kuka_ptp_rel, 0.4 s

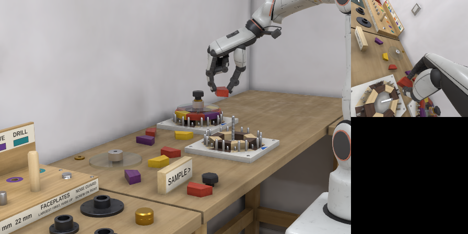R joints 40 1 101 23 76 -116, 550 -213 209, 18 -7 -98, 80 59 11, 15, tips 21 41 177, 22 91 178, 9 65 89, -15 61 80, -31 59 73. Torso joints 398. Base. Camera -227 1308 503, 52 -83 -22, -85 -53 -1

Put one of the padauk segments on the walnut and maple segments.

PTP_REL {A1 8.21, A2 -5.15, A3 14.89, A4 7.21, A5 -10.99, A6 -2.41}
GRIP(0.0)
